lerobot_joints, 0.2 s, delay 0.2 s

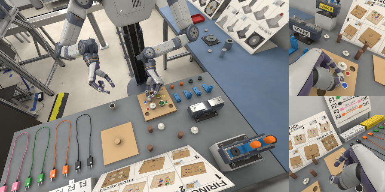R joints 9 47 -19 133 11 -66 111, 536 -224 196, 57 57 -59, 71 -71 0, 12, tips 15 28 125, 15 66 126, 7 43 74, -10 41 66, -21 39 60. L joints 34 17 -69 104 -16 -75 133, 556 -47 67, 49 -59 -64, -77 -64 0, 1, tips 15 -35 125, 16 -59 126, 7 -44 69, -10 -41 61, -21 -39 56. Torso joints 764. Base. Camera 939 -105 665, -54 4 -84, 27 95 -13
{"right_j1.pos": 8.8, "right_j2.pos": 47.5, "right_j3.pos": -18.8, "right_j4.pos": 133.0, "right_j5.pos": 11.2, "right_j6.pos": -66.3, "right_j7.pos": 110.6, "right_grip.pos": 13, "right_thumb_x.pos": 14.9, "right_thumb_y.pos": 27.7, "right_thumb_z.pos": 124.7, "right_index_x.pos": 15.4, "right_index_y.pos": 66.1, "right_index_z.pos": 125.8, "right_middle_x.pos": 6.7, "right_middle_y.pos": 43.3, "right_middle_z.pos": 73.8, "right_ring_x.pos": -9.6, "right_ring_y.pos": 40.7, "right_ring_z.pos": 66.2, "right_little_x.pos": -20.9, "right_little_y.pos": 39.4, "right_little_z.pos": 59.6, "left_j1.pos": 34.5, "left_j2.pos": 17.0, "left_j3.pos": -69.4, "left_j4.pos": 103.5, "left_j5.pos": -16.0, "left_j6.pos": -74.9, "left_j7.pos": 132.6, "left_grip.pos": 1, "left_thumb_x.pos": 15.2, "left_thumb_y.pos": -35.0, "left_thumb_z.pos": 124.8, "left_index_x.pos": 15.6, "left_index_y.pos": -58.7, "left_index_z.pos": 125.9, "left_middle_x.pos": 6.6, "left_middle_y.pos": -43.9, "left_middle_z.pos": 69.0, "left_ring_x.pos": -10.3, "left_ring_y.pos": -41.4, "left_ring_z.pos": 61.1, "left_little_x.pos": -21.4, "left_little_y.pos": -39.3, "left_little_z.pos": 55.7, "t1.pos": 763.7, "forward.pos": 0.0, "left.pos": 0.0, "turn_left.pos": 0.0}

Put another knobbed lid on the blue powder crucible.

{"right_j1.pos": 8.8, "right_j2.pos": 47.5, "right_j3.pos": -18.8, "right_j4.pos": 133.0, "right_j5.pos": 11.2, "right_j6.pos": -66.3, "right_j7.pos": 110.6, "right_grip.pos": 13, "right_thumb_x.pos": 14.8, "right_thumb_y.pos": 27.7, "right_thumb_z.pos": 124.7, "right_index_x.pos": 15.3, "right_index_y.pos": 65.9, "right_index_z.pos": 125.8, "right_middle_x.pos": 6.7, "right_middle_y.pos": 43.4, "right_middle_z.pos": 73.9, "right_ring_x.pos": -9.6, "right_ring_y.pos": 40.7, "right_ring_z.pos": 65.6, "right_little_x.pos": -20.7, "right_little_y.pos": 39.4, "right_little_z.pos": 59.8, "left_j1.pos": 33.8, "left_j2.pos": 16.9, "left_j3.pos": -69.6, "left_j4.pos": 102.4, "left_j5.pos": -16.9, "left_j6.pos": -73.8, "left_j7.pos": 133.2, "left_grip.pos": 0, "left_thumb_x.pos": 15.2, "left_thumb_y.pos": -41.5, "left_thumb_z.pos": 123.3, "left_index_x.pos": 16.6, "left_index_y.pos": -52.2, "left_index_z.pos": 124.1, "left_middle_x.pos": 6.6, "left_middle_y.pos": -43.8, "left_middle_z.pos": 68.8, "left_ring_x.pos": -10.5, "left_ring_y.pos": -41.6, "left_ring_z.pos": 60.8, "left_little_x.pos": -20.6, "left_little_y.pos": -38.7, "left_little_z.pos": 56.5, "t1.pos": 763.8, "forward.pos": 0.0, "left.pos": 0.0, "turn_left.pos": 0.0}
